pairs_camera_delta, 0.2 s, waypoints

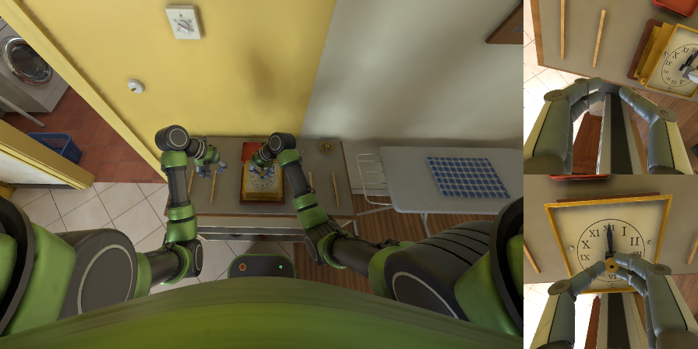R 3 -6 886, 1 45 89, 100 -2 -1, 10, tips 0 -15 145, 12 13 146, -12 12 146. L -189 -9 779, 0 45 89, 99 -13 7, 23, tips 0 21 145, 12 -20 147, -12 -20 147. Base. Head 0 63. Camera 953, 0 -45 -89

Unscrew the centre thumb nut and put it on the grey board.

R: position x=-1 y=+0 z=-1 rotation rx=-0.5 ry=-15.6 rz=-29.1 grip=-10 thumb thumb_x=+0 thumb_y=+7 thumb_z=-2 index index_x=+0 index_y=-4 index_z=-2 middle middle_x=+0 middle_y=-4 middle_z=-2 | L: grip=+1 thumb thumb_x=+0 thumb_y=+0 thumb_z=+0 index index_x=+0 index_y=+0 index_z=+0 middle middle_x=+0 middle_y=+0 middle_z=+0 | base forward=+0 left=+0 turn_left=+0.0
